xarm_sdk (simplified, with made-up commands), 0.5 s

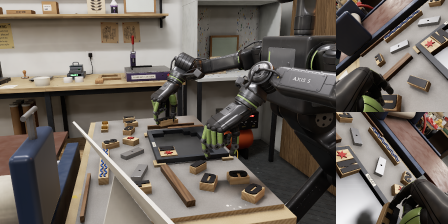R 490 -85 89, 0 -1 -100, 92 39 -1, 30, tips 15 16 124, 15 76 125, 6 45 63, -10 42 56, -22 42 51. L 398 238 85, 0 -1 -100, -100 0 0, 34, tips 15 -13 124, 15 -80 125, 6 -43 74, -10 -40 66, -21 -39 60. Base. Camera 656 906 386, -17 -95 -26, -98 18 -2
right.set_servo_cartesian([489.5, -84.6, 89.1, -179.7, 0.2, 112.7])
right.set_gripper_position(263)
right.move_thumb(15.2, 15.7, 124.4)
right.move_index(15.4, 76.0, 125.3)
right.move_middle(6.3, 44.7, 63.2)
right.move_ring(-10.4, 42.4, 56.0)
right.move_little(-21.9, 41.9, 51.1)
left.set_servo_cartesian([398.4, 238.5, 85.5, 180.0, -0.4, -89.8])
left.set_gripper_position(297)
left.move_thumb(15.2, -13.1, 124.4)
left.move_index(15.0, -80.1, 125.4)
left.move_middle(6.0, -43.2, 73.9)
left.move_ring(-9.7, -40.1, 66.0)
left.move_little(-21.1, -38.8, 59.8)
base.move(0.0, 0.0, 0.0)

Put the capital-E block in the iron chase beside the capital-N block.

right.set_servo_cartesian([492.0, 19.9, 67.9, -180.0, 0.4, 92.0])
right.set_gripper_position(131)
right.move_thumb(16.2, 31.3, 122.2)
right.move_index(17.1, 61.7, 123.2)
right.move_middle(6.3, 44.8, 63.2)
right.move_ring(-10.6, 42.7, 55.7)
right.move_little(-21.3, 41.2, 50.9)
left.set_servo_cartesian([398.3, 239.4, 85.2, 180.0, -0.5, -89.8])
left.set_gripper_position(299)
left.move_thumb(15.2, -13.3, 124.4)
left.move_index(15.1, -79.4, 125.4)
left.move_middle(6.0, -43.2, 73.8)
left.move_ring(-9.7, -40.2, 65.9)
left.move_little(-20.8, -38.7, 59.9)
base.move(0.0, -0.1, 0.0)
